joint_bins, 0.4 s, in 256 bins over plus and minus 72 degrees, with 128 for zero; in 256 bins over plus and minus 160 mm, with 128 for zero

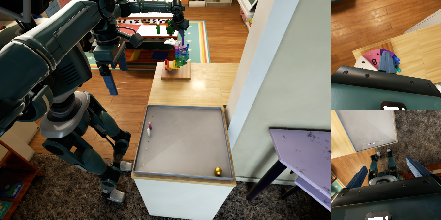R joints 129 38 -94 114 -53 96 -103, 332 -120 469, 0 0 -100, 0 -100 0, 110. L joints 89 70 -94 62 -106 73 55, 505 644 251, 18 32 -93, 87 -50 0, 0. Torso joints 456. Base. Camera 531 -546 801, -10 67 -74, 99 10 -4

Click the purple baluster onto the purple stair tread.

128 128 128 128 128 128 128 255 125 128 128 127 128 125 129 1 128 128 128 128
